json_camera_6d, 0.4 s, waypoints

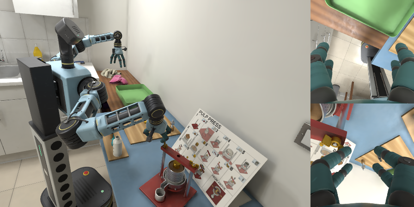R 12 146 794, 7 62 78, -94 -23 26, 38, tips 18 -26 131, 19 28 131, -19 28 131, -19 -27 131. L -308 -326 1430, -10 89 45, 75 36 -56, 112, tips 19 66 131, 19 -66 131, -19 -66 131, -19 66 131. Base. Camera 1508, 10 -89 -45
{"right": {"position": [0.012, 0.146, 0.794], "rotation": [-0.342, 0.753, -0.562, -0.937, -0.231, 0.261], "gripper": 0.038, "thumb": [0.018, -0.026, 0.131], "index": [0.019, 0.028, 0.131], "middle": [-0.019, 0.028, 0.131], "ring": [-0.019, -0.027, 0.131]}, "left": {"position": [-0.308, -0.326, 1.430], "rotation": [0.657, -0.278, 0.700, 0.747, 0.361, -0.558], "gripper": 0.112, "thumb": [0.019, 0.066, 0.131], "index": [0.019, -0.066, 0.131], "middle": [-0.019, -0.066, 0.131], "ring": [-0.019, 0.066, 0.131]}, "base": [0.000, 0.000, 0.000]}

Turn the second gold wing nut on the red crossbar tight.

{"right": {"position": [0.023, 0.144, 0.802], "rotation": [-0.339, 0.754, -0.562, -0.938, -0.231, 0.257], "gripper": 0.041, "thumb": [0.018, -0.029, 0.131], "index": [0.019, 0.028, 0.131], "middle": [-0.019, 0.029, 0.131], "ring": [-0.019, -0.028, 0.131]}, "left": {"position": [-0.308, -0.326, 1.430], "rotation": [0.657, -0.279, 0.700, 0.748, 0.360, -0.558], "gripper": 0.112, "thumb": [0.019, 0.066, 0.131], "index": [0.019, -0.066, 0.131], "middle": [-0.019, -0.066, 0.131], "ring": [-0.019, 0.066, 0.131]}, "base": [0.000, 0.000, 0.001]}
